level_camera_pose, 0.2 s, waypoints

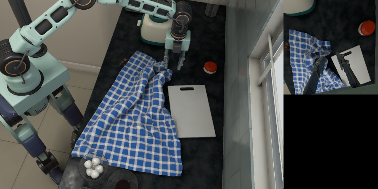R 167 910 772, 1 100 -1, 99 -1 -11, 45. Camera 1029, 2 83 56, 100 -3 0
R542727443501600499599499489045

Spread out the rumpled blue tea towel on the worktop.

R541730452500600500597500477045
